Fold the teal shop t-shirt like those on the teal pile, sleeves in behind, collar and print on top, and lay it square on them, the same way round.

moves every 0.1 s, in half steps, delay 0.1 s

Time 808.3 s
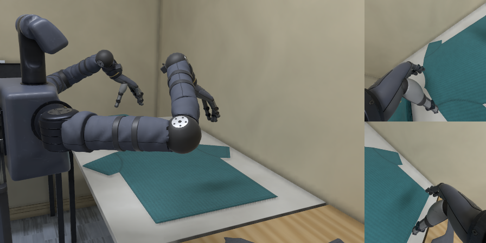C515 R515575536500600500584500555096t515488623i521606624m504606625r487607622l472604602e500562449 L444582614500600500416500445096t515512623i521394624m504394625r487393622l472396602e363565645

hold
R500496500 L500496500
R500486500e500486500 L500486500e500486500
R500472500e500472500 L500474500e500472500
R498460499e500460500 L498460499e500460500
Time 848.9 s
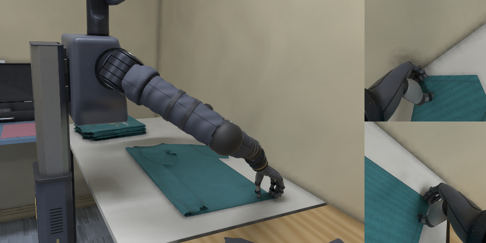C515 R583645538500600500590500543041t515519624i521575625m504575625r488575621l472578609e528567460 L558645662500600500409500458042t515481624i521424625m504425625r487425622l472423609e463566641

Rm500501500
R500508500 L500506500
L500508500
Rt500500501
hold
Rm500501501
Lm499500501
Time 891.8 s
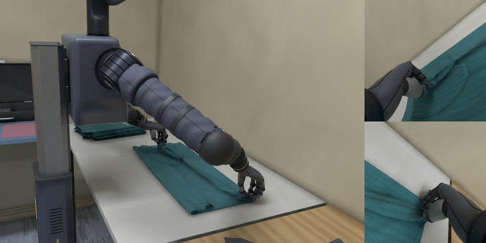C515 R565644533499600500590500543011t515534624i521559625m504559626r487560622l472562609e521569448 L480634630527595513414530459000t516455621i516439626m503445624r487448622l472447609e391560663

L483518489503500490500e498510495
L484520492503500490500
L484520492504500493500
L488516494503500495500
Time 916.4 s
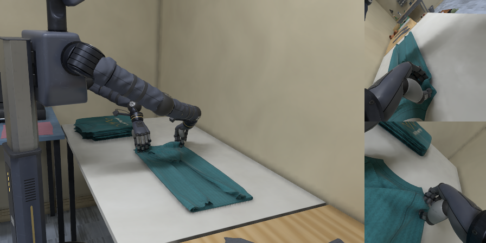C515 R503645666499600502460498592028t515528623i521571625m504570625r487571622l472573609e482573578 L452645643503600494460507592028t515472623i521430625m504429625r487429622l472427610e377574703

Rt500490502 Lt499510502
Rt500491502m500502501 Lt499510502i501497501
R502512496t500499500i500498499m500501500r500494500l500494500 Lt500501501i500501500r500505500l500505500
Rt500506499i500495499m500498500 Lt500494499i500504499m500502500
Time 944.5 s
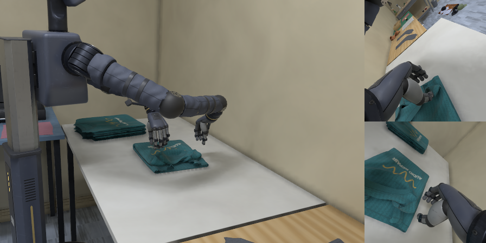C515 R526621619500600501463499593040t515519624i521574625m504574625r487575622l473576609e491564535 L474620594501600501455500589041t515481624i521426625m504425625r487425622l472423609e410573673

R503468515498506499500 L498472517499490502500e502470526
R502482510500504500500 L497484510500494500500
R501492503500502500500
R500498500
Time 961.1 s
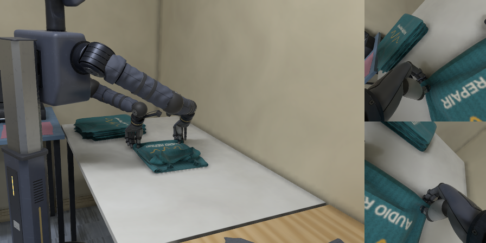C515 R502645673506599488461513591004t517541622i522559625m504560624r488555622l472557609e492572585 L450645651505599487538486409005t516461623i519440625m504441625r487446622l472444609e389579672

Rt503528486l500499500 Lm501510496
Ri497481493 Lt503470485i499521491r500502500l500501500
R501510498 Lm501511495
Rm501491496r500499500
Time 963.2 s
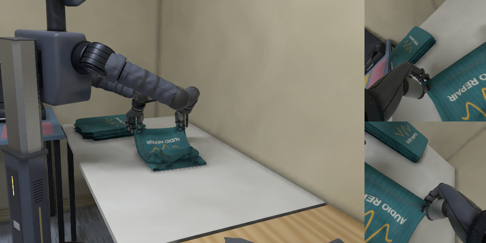C515 R502625672503600493461507592002t516542623i517559626m504557625r488552622l472554609e497566577 L450624650503600493539493408003t518460624i528444626m505442626r487450622l472448609e396565676

R502454496t504530484 L501454498t502467483r500501500e518446509
R501454498502500501500 L499454497502500501500e513446509
R498454499502500501500 L499452497e512448506
R499452497502500501500 L499450497502500501500e511448506
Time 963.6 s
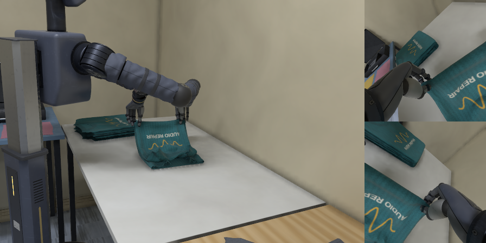C515 R502615671502600494461506592002t516542623i518559626m504557625r488552622l472553609e499562575 L450614649502600495539495408003t518460624i528444626m504442626r487451622l473448609e399554678

R499452497502500501500 L498450499502500501500m501513494e512448502
R500452500502500501500 L498450499504500502500e511446501
R498462499 L498462499e506460501
R498480499 L499480502
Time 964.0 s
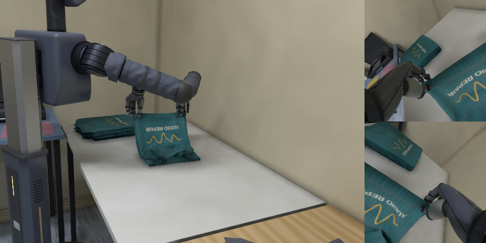C515 R502605671501600496461504592002t516542623i518559626m504557625r488552622l472553609e500559574 L450604649501600497539497408003t518460624i529444626m504442626r487451622l473448609e402543679

L499496502
hold
hold
hold
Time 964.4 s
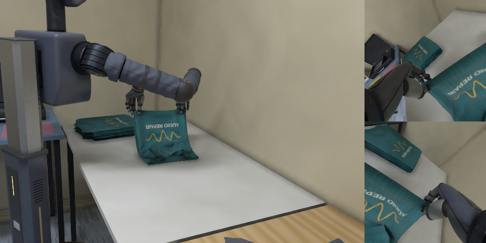C515 R502603671501600496461504592002t516542623i518559626m504557625r488552622l472553609e501558574 L450601649501600497539497408003t518460624i529444626m504442626r487451622l473448609e402540679

hold
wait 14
R499474502504502502500 L497474501500502500500e501476503
R497450501 L495450502502504501500e499450506
R496440500504504500500 L492440503502504501500l500501500e498440508
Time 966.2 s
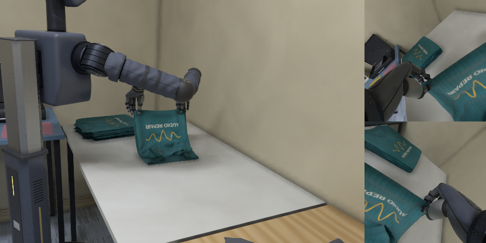C515 R502601671501600497461503592002t516542623i518559626m504557625r488552622l472553609e501557574 L450600649501600497539497408003t518460624i529444626m504442626r487451622l473448609e402539680

R493446501 L488446505502504501500e495446506
R495448502502504501500 L489450508502504501500e495452506
R496448503502504501500 L490448511502504501500e493450505
R493452501502504501500 L490450511502504501500e490452506
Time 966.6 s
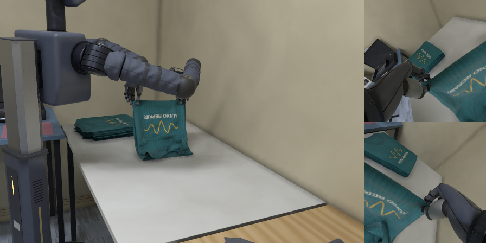C515 R501589671500600499463501593002t516542623i518559626m504557625r488552622l472553609e502553573 L448588651501600499536499407003t518460624i529444626m504442626r487451622l473449609e401527681

R490452502502504501500 L488452510502506501500e486454509
R490452502502506501500 L488452510e484456510
R490454502500506500500 L487454511500506500500e484460510
R492456503500506500500 L487458511500506500500e482460509
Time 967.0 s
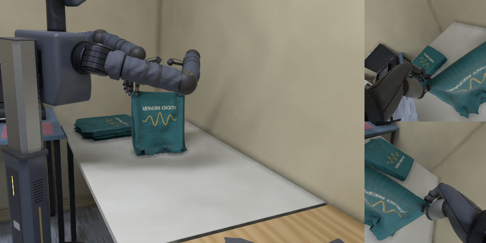C515 R499579672500600500467499594002t516542623i518559626m504557625r488552622l472553609e503549573 L446577653500600500533500406003t518460624i529444626m504442626r487451622l473449609e398517683

R492456503500504500500 L489460512500506500500e482464509
R491458500500504500500 L488460510499506502500e482468509
R491460500500506500500 L487460511500506500500e480466508
R491462500500506500500 L487462511500506500500e478458504
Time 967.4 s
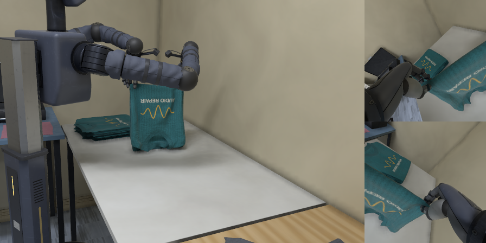C515 R498570672500600501470499595002t516542623i518559626m504557625r488552622l472553609e504546574 L444569655500600500529500404003t518460624i529444626m504442626r487451622l473449609e394509685

R488464501500506500500 L486464511500506500500e477454501
R487464500500508500500 L485464512500506500500e475460505
R488466498500508500500 L485466512500508500500e476470508
R489466499500508500500 L485470512500508500500e475466505
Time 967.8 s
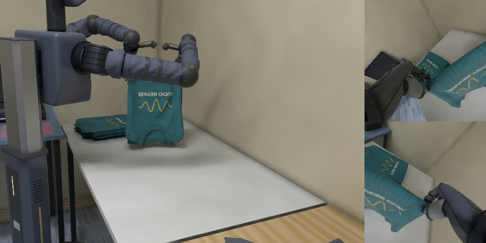C515 R495562672500600501475499597002t516542623i518559626m504557625r488552622l472553609e504543575 L441561658500600500525500403003t518460624i529444626m504442626r487451622l473449609e389500686

R489468499500508500500 L486470513500506500500e471456499
R488470498500506500500 L486472513500506500500e470452493
R488470498500506500500 L486472513502506501500e470454493
R489472499500508500500 L486474511500508500500e471460496
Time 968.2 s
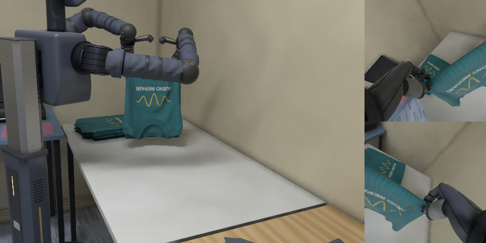C515 R493556672500600501480499598002t516542623i518559626m504557625r488552622l472553609e504540576 L438555661500600500520500402003t518460624i529444626m504442626r487451622l473449609e383492686

R489474499500508500500 L486476511500508500500e471468499
R489478499500506500500 L487478511500506500500e473472500
R488478501500506500500 L488480510500506500500e474474498
R489478499500506500500 L488482510500506500500e474476498
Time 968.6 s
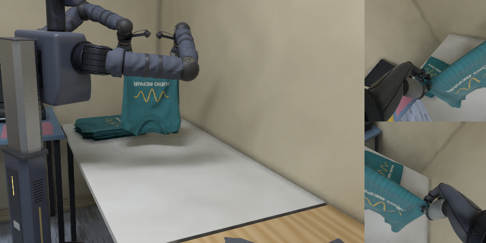C515 R491550671500600501485499599002t516542623i518559626m504557625r488552622l472553609e505537577 L435550663500600500515500401003t519460624i529444626m504442626r487451622l473449609e377485686

R489482499500506500500 L488482510500506500500e475478496
R491482500500506500500 L488482510500506500500e477478497
R492484498 L491486509e479480496
R496490500500504500500 L495492504500502500500
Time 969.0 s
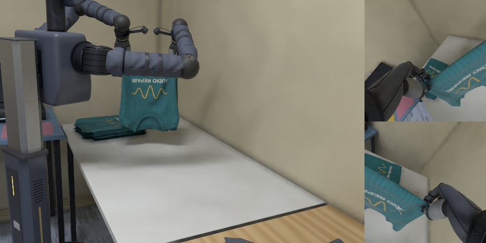C515 R489546671500600501489499599002t516542623i518559626m504557625r488552622l472553609e505535578 L433546665500600500510500401003t519460624i529444626m504442626r487451622l473449609e372480685

hold
L500498500
hold
hold
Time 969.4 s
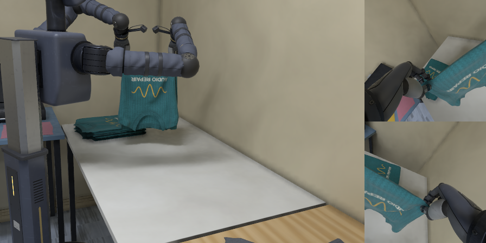C515 R488545671500600501491499600002t516542623i518559626m504557625r488552622l472553609e504534578 L432545666500600500509500400003t519460624i529444626m504442626r487451622l473449609e370478685

hold
hold
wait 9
B500500508
B500500524
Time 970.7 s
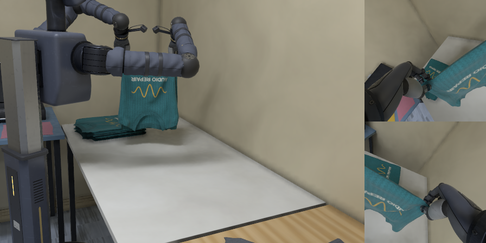C515 R488545671499600501491499600002t516542623i518559626m504557625r488552622l472553609e504534578 L432545666500600500510500400003t519460624i529444626m504442626r487451622l473449609e370478685

B500500543
R493498505498498499500 L495500504 B500500555
L493500505 B500500560
B500500557
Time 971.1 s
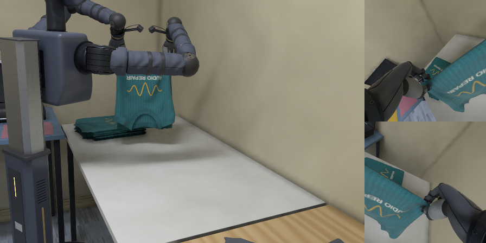C515 R479545683499600501480499598002t516542623i518559626m504557625r488552622l472553609e504534593 L424545672500600500520500402003t519460624i529444626m504442626r487451622l473449609e360478684

B500500546
B500500528
R507500495 L505498496
R507500495502502501500 L506498497
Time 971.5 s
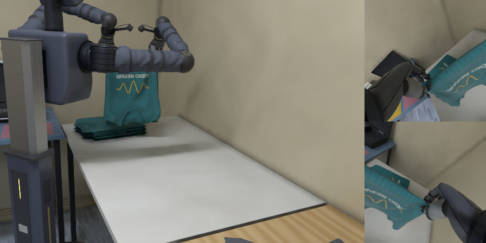C515 R463545698500600500466500594002t516542623i518559626m504557625r488552622l472553609e502534612 L410545679500600500533500406002t518460624i529444626m504442626r487451622l473449609e345478682

hold
L501500498
hold
hold
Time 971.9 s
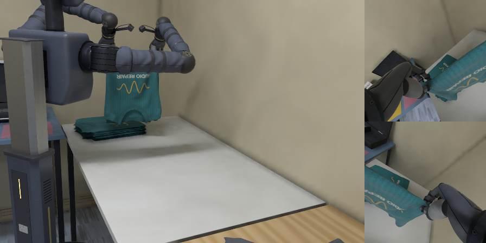C515 R464545697499600501467499594002t516542623i518559626m504557625r488552622l472553609e502534611 L411545679500600500533500406002t518460624i529444626m504442626r487451622l473449609e346478682

hold
hold
hold
hold
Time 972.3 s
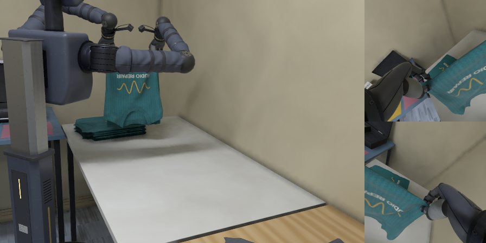C515 R464545698499600501467499594002t516542623i518559626m504557625r488552622l472553609e502534611 L411545679500600500533500406002t518460624i529444626m504442626r487451622l473449609e346478682

hold
hold
hold
hold
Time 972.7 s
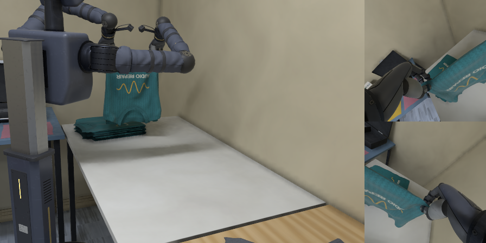C515 R464545698499600501467499594002t516542623i518559626m504557625r488552622l472553609e502534611 L411545679500600500533500406002t518460624i529444626m504442626r487451622l473449609e346478682

R493498496500504500500 L494498503500504500500
R485496494500510500500 L487496511500506500500
R479496493500512500500 L481496515500508500500
R477496493500512500500 L481496515500508500500
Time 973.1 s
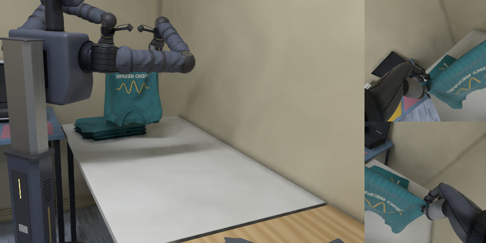C515 R462545697499600501470499596002t516542623i518559626m504557625r488552622l472553609e502534611 L410545680500600500531500405002t518460624i529444626m504442626r487451622l473449609e344478683

R477494493500514500500 L481496515500510500500
R478494491500514500500 L480496517500510500500
R476494490500514500500 L479494519500510500500
R473494491500516500500 L476494519500512500500
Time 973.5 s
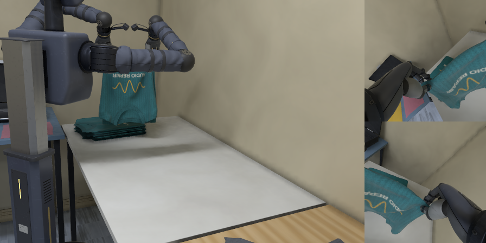C515 R458544695499600501480499598002t516542623i518559626m504557625r488552622l472553609e502533612 L406544683500600500525500403002t518460624i529444626m504442626r487451622l473449609e338479685

R469494491498518499500 L475496518500512500500
R467496490498518499500 L475496518500512500500
R468496488500518500500 L474496520500514500500
R468494488500518500500 L473494522500516500500
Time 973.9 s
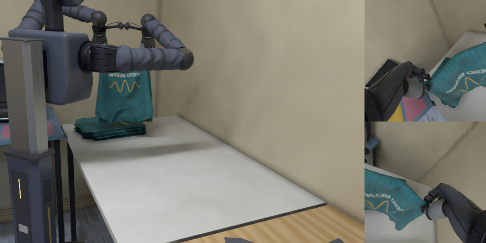C515 R451543693500600500492500600002t516542623i518559626m504557625r488552622l472553609e501531614 L401543687500600499516499401002t518460624i529444626m504442626r487451622l473449609e329480688

R466494487500518500500 L471494521501516498500
R462494487498518499500 L471496521501516498500
R461494489498520499500 L468496522502516501500e449508503
R459496488500520500500 L468496522502516501500e448510500
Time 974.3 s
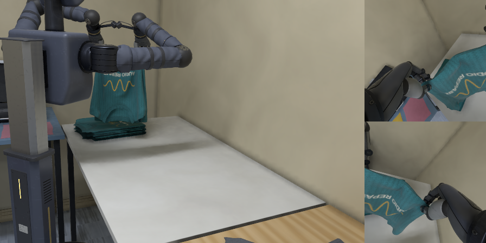C515 R444542691500600500506500600002t516542623i518559626m504557625r488552622l472553609e498529618 L395542692500600500505500400002t519460624i529444626m504442626r487451622l473449609e318483690

R460496486500520500500 L468496522500518500500e444516500
R460496486500520500500 L469496520500518500500
R457496487500522500500e477462527 L467496521500518500500
R455496486500522500500e477450522 L467496521500520500500
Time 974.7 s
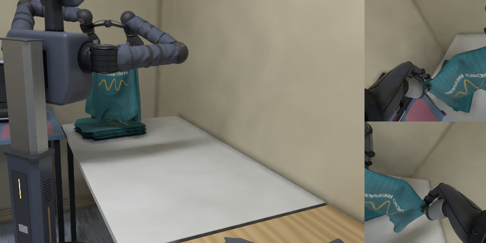C515 R436541688500600500521500598002t515542623i518559626m504557625r488552622l472553609e494525624 L388541697500600500492500400002t519460624i529444626m504442626r487451622l473449609e307486690

R455496483498520499500e473446522 L467496521500520500500
R455498483498520499500e470448523 L465498520500520500500
R454498485500520500500e467444521 L465498520500520500500
R453498487500520500500e464446522 L467498521501520498500
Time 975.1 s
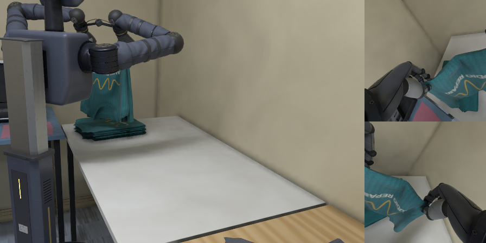C515 R426541685500600500536500593002t515542623i518559626m504557625r488552622l472553609e489515629 L381541701500600500477500403002t519460624i529444626m504443626r487451622l473449609e295492689

R454498485500520500500e458446521 L468498519501520498500
R454498485500522500500e453444521 L466498518500520500500
R451498486500522500500e449444521 L466498518500520500500
R450500488500522500500e443444518 L466500518500522500500
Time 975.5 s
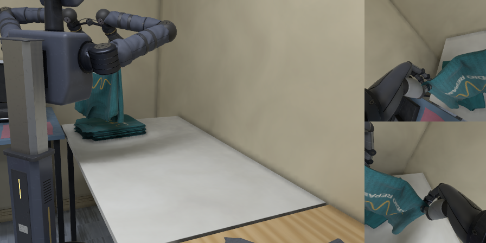C515 R416541682500600500549500587002t515542623i518559626m504557625r488552622l472553609e480503634 L373541706500600500463500407002t519460624i529444626m504443626r487451622l473449609e283498687

R450500488500524500500e438446515 L466500518500522500500
R447500489500524500500e435446513 L465498520500524500500
R447500489500522500500e434448511 L467500521500526500500
R450500488500520500500e434450506 L467502521500526500500
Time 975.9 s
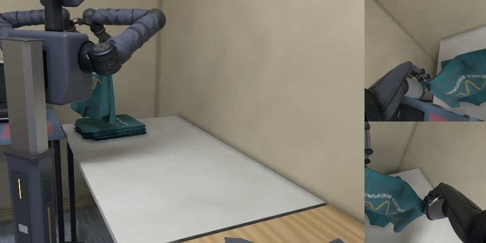C515 R406541679500600500563499577002t515542623i518559626m504557625r488552622l472553609e467491637 L366541710500600500448500414002t520460624i529444626m504443626r487451622l473449609e273505683

R453500487500520500500r500499500e434454502 L467502521500528500500
R453500487499520502500e432456496 L468500519500528500500
R455502488499518502500e433460495 L467500517500526500500
R456502489500516500500e434464493 L469502513500524500500
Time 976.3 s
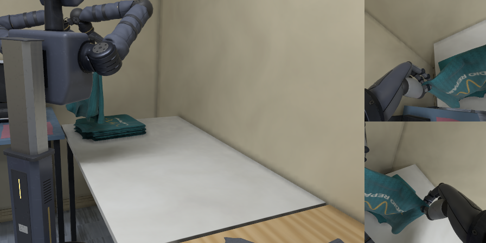C515 R395541677500600500574500567002t515542623i518559626m504558625r487552622l472553609e453481638 L359541714500600500432500426002t520460624i529444626m504443626r487451622l473449609e266512679

R457502487500514500500e443478497 L471502512500522500500
R460502486500514500500e451490504 L474502511500520500500
R463502488500512500500 L475502510500518500500
R466502487500508500500 L478504504500516500500
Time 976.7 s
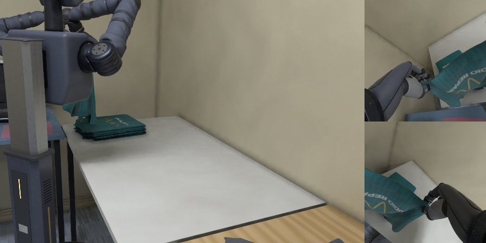C515 R386542674500600500581500558002t515542623i518559626m504558625r487552622l472553609e440476637 L352542717500600500421500438002t520460624i529444626m504443626r487451622l473449609e262516675

R467504485499506502500 L478504500500512500500
R470504484500506500500 L479504496500508500500
R473502486500504500500 L482504495500504500500
R475504487 L483506494500504500500
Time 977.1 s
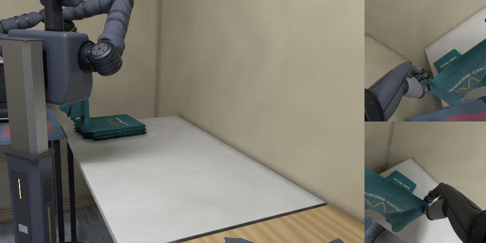C515 R379543671500600500585500553002t515542623i518559626m504558625r487552622l472553609e432476638 L348543718500600500416500446002t520460624i529444626m504443626r487451622l473449609e259519672

R478510486 L484512492
R480516487 L485518490
R481524488e483518516 L483524489
R483526489e489530526 L485524490
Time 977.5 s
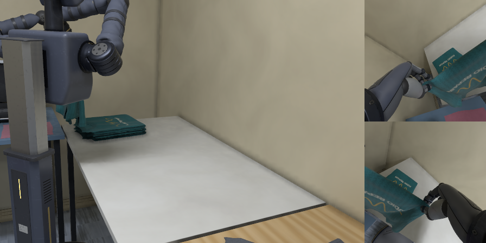C515 R374545669500600500585500553002t515542623i518559626m504558625r487552622l472553609e428476639 L344545716500600500415500447002t520460624i529444626m504443626r487451622l473449609e256522669

R490518493e494524520 L490516493
hold
R503500499
L503498499
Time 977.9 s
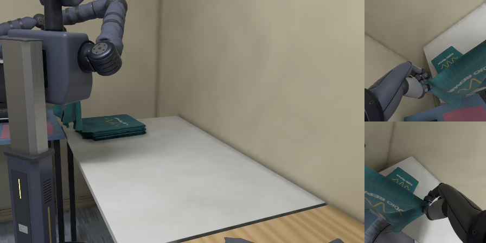C515 R371549667500600500585500553002t515542623i518559626m504558625r487552622l472553609e426481643 L342549715500600500415500447002t520460624i529444626m504443626r487451622l473449609e254525667

hold
hold
hold
hold
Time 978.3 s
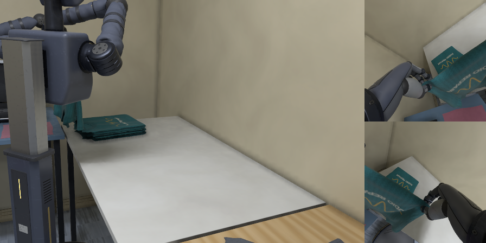C515 R371549667500600500585500553002t515542623i518559626m504558625r487552622l472553609e426481643 L342549715500600500415500447002t520460624i529444626m504443626r487451622l473449609e254525667

hold
hold
hold
hold
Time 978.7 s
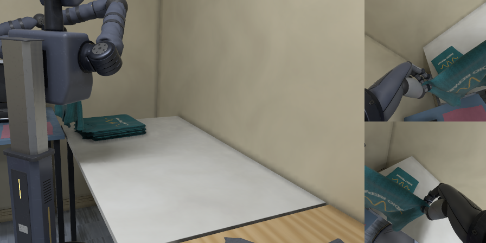C515 R371549667500600500585500553002t515542623i518559626m504558625r487552622l472553609e426481643 L342549715500600500415500447002t520460624i529444626m504443626r487451622l473449609e254525667

hold
hold
hold
hold
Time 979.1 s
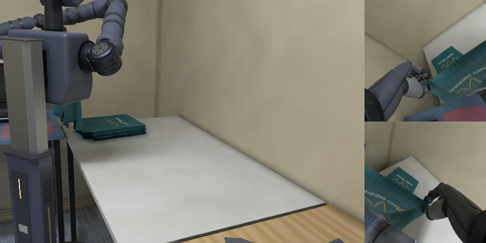C515 R371549667500600500585500553002t515542623i518559626m504558625r487552622l472553609e426481643 L342549715500600500415500447002t520460624i529444626m504443626r487451622l473449609e254525667

hold
hold
hold
hold
hold
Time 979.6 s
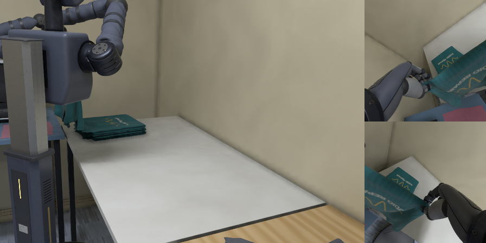C515 R371549667500600500585500553002t515542623i518559626m504558625r487552622l472553609e426481643 L342549715500600500415500447002t520460624i529444626m504443626r487451622l473449609e254525667

hold
hold
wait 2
R503506499 L502506501
R506514501 L504514502
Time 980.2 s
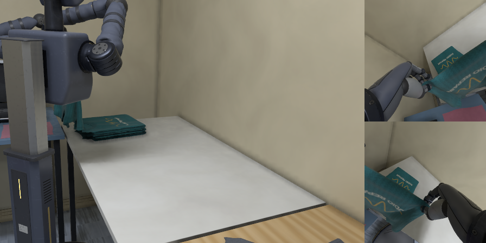C515 R371549667500600500585500553002t515542623i518559626m504558625r487552622l472553609e426481643 L342549715500600500415500447002t520460624i529444626m504443626r487451622l473449609e254525667

R507518504 L507518504
R509520505 L507518504
R509522505 L509520505
R511522506 L508522506
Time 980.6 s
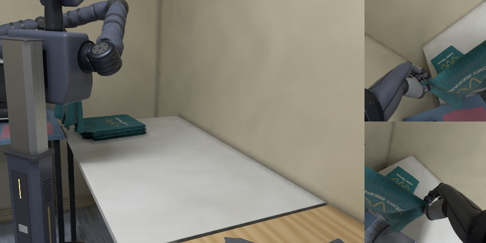C515 R373553668500600500585500553002t515542623i518559626m504558625r487552622l472553609e427482644 L343553716500600500415500447002t520460624i529444626m504443626r487451622l473449609e254525667

R512522506 L510524507
R512524506 L512524506
R514524507 L514524507
R516524508 L516522508
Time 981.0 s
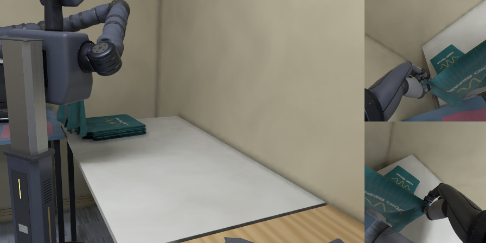C515 R375558669500600500585500553002t515542623i518559626m504558625r487552622l472553609e428484645 L345558717500600500415500447002t520460624i529444626m504443626r487451622l473449609e255525668

R518524509 L517524511500498500500
R520522513e518524514 L520522513
R522522514e527538521 L522522514
R526522516e531546523 L526522516
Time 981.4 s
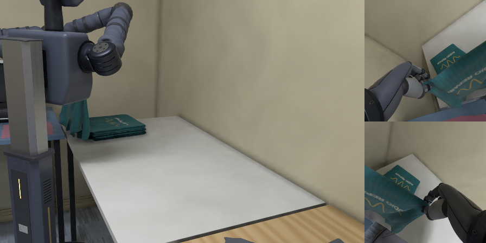C515 R379563672500600500585500553002t515542623i518559626m505558625r487552622l472553609e431487647 L349563720500600500415500447002t520460624i529444626m504443626r487451622l473449609e257524671

R528522516e533544519 L528522516
R529520517e529534513 L529522517
R530520516e530534511 L530520516
R530522516e530540511 L528520515
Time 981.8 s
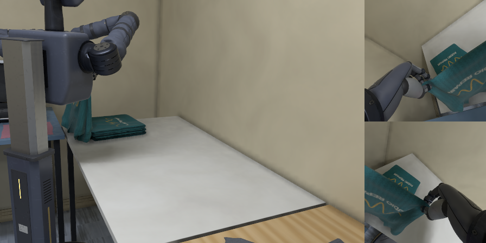C515 R385568676500600500585500553002t515542623i518559626m505558625r487552622l472553609e438496651 L355568723500600500415500447002t520460624i529444626m504443626r487451622l473449609e261523676

R528524516e529536508 L528522516
R528522516e528536508 L528522516
R526522516e528540508 L526522516
R526522516e525532504 L526522516
